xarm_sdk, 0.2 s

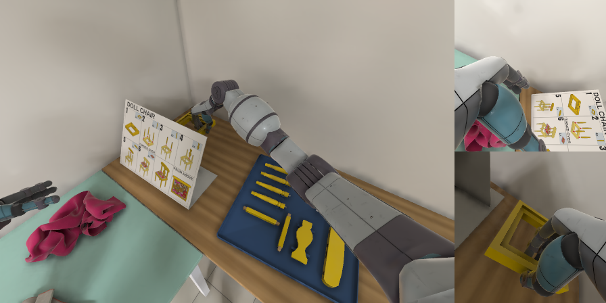R 897 -46 93, 0 0 -100, 71 70 0, 23, tips 21 35 153, 31 78 154, 6 79 155. L 558 421 214, 58 -79 -22, -68 -61 41, 119, tips 21 13 152, 30 -130 154, 6 -130 154. Base. Head -12 47. Camera 183 -16 684, 67 -14 -73, -20 -98 0
right.set_servo_cartesian([896.7, -46.2, 92.6, -179.9, -0.3, 134.7])
right.set_gripper_position(163)
right.move_thumb(21.3, 35.1, 152.7)
right.move_index(31.0, 77.9, 154.3)
right.move_middle(5.8, 78.9, 155.0)
left.set_servo_cartesian([558.4, 420.8, 213.5, 117.9, -62.4, 11.0])
left.set_gripper_position(850)
left.move_thumb(21.4, 13.5, 151.9)
left.move_index(29.9, -129.6, 153.6)
left.move_middle(5.8, -130.1, 154.5)
base.move(0.0, 0.0, 0.0)
head.move(-11.8, 46.9)

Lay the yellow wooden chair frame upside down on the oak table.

right.set_servo_cartesian([880.0, -60.2, 128.8, -180.0, -0.4, 134.7])
right.set_gripper_position(56)
right.move_thumb(24.6, 66.7, 141.8)
right.move_index(29.7, 56.7, 146.5)
right.move_middle(6.3, 66.4, 150.0)
left.set_servo_cartesian([558.1, 420.8, 213.4, 117.9, -62.4, 11.0])
